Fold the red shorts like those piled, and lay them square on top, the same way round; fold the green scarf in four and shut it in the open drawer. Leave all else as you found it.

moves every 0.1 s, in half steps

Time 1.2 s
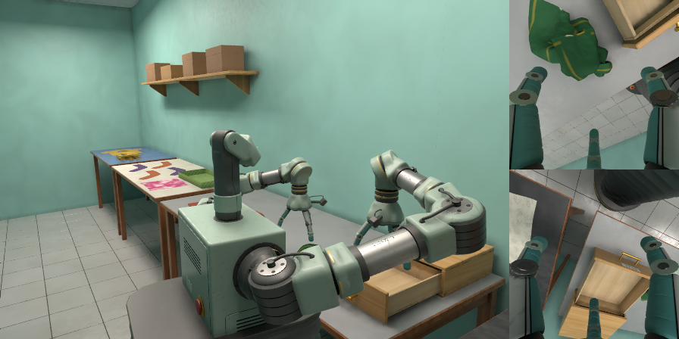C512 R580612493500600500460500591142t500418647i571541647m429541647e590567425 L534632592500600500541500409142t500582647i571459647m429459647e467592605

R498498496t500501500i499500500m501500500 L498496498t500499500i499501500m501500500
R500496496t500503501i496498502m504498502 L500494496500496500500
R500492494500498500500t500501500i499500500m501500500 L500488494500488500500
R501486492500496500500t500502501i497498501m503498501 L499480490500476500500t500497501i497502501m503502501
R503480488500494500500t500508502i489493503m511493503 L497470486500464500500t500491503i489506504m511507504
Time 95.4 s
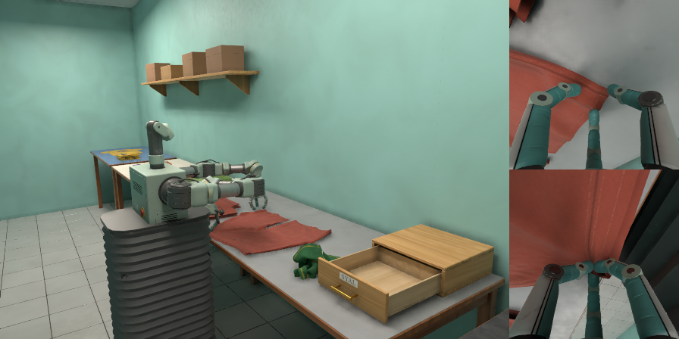C512 R432673708494600500407495464002t500490643i508504643m492504643e491607666 L496668792505600503480498598046t500531646i527485647m473484647e424606770

L491516489493500511500
L493518492
R498500498 L496518494
L494516496
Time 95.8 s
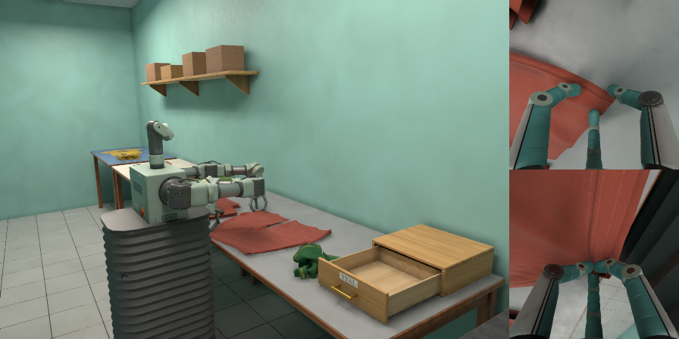C512 R432673708494600500407495464002t500490643i508504643m492504643e491607666 L495672791502600500480500598046t500531646i527485647m473484647e428607767

L496512496
hold
L496504496
Li501499500
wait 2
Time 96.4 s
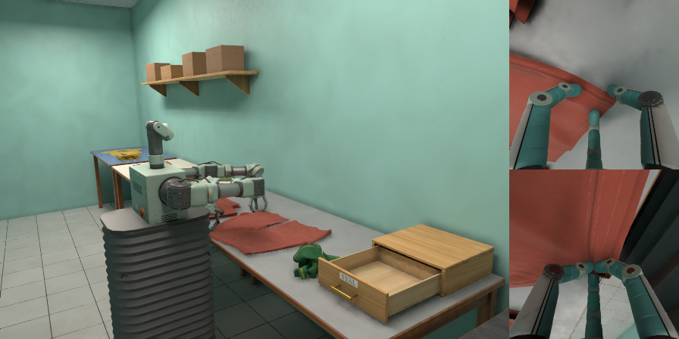C512 R432673708494600500407495464002t500490643i508504643m492504643e491607666 L495672791502600500480500598045t500531646i527485646m473485647e428608766

Lt500498500i498501500m503502499
Lt500492498i490506497m512506496
Lt500498500i497501500m504502499
Lt500491497i488506496m512507495
Lt500500501i500500501m500500501
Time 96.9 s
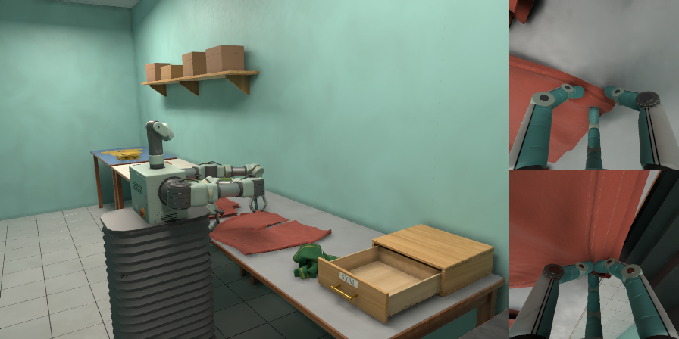C512 R432672708494600500407495464002t500490643i508504643m492504643e491607666 L495673791502600500480500598033t500526645i522488645m480488644e428608766

Lt500490497i489506496m511506496
L498498496t500485494i482511491m518510491
Lt500486494i484509492m515509492
Lt500492497i490506496m509506496
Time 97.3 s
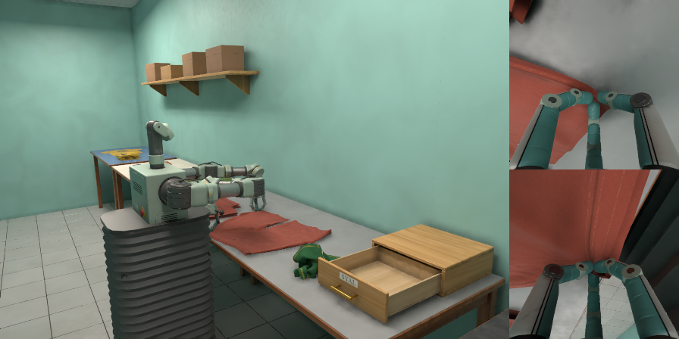C512 R432673708494600500407495464002t500490643i508504643m492504643e491607666 L495673791502600500480500598006t500514641i509495640m493496639e428608766

Rt500524483 Lt500500502i499500502m500500502
Lt500502503i502498504m497498504
Lt500503502i503498503m496498503
Lt500504502i504498503m495497504
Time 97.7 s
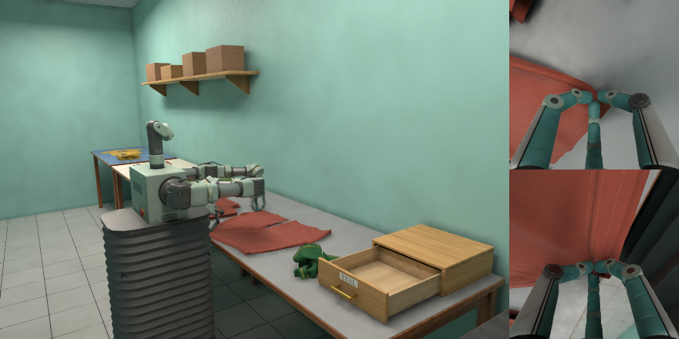C512 R432673708494600500407495464002t500490643i508504643m492504643e491607666 L495673791502600500480500598008t500515644i510494643m492495642e428608766

Lt500505502i507496503m492495504
Lt500506503i509495504m491494504
Lt500506502m491495503
Lt500505502i508496503m491495503
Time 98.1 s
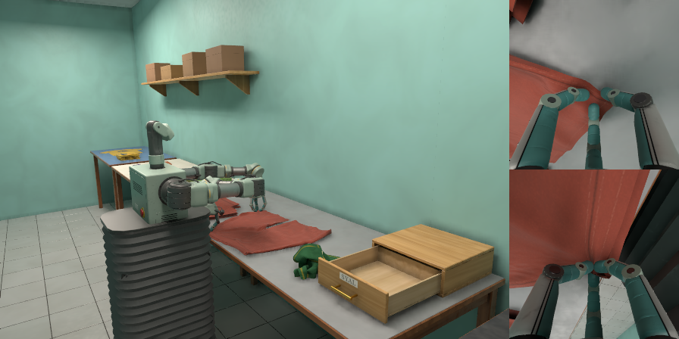C512 R432673708494600500407495464002t500490643i508504643m492504643e491607666 L495673791502600501480500598019t500520646i514491645m486491645e428608766

Lt500501500i504498502m496498502
Lt500495498i498502499m504503499
Lt500489496i490506496m511507495
Lt500484493i484510491m517511490
Lt500485493i482511489m519511488
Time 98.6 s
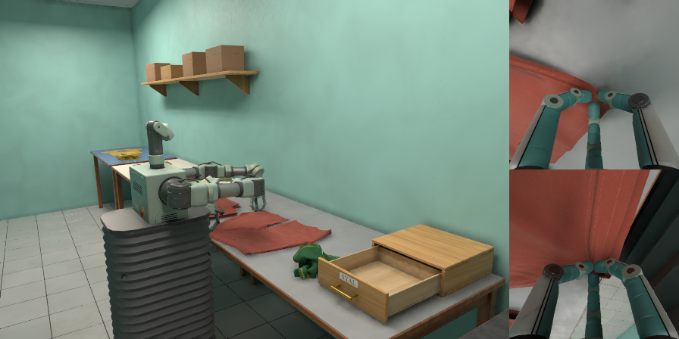C512 R432673708494600500407495464002t500490643i508504643m492504643e491607666 L495673791502600500480500598005t500513643i508495642m492496642e428608766

Lt500486493i483510489m517510489
Lt500485492i482510487m517510488
Lt500482490i479512484m518512486
Lt500479487i475514479m522514481
Lt500477484i473516475m525515477
Lt500476484i472516474m525516476
hold
Li472517474
Lm526516476
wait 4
R500492496 L498486494502502498500
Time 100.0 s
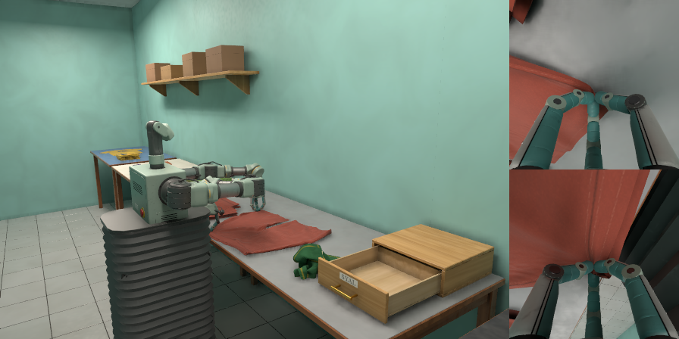C512 R432673708494600500407495464002t500490643i508504643m492504643e491607666 L495673791502600500480500598000t500510643i507496642m496496641e428608766

R500484496502500502500 L499472492504502496500
R502470494502500504500 L501450490508500493500
R503458492504500504500 L503432486509500489500
R507450489504500506500 L505420482511500489500
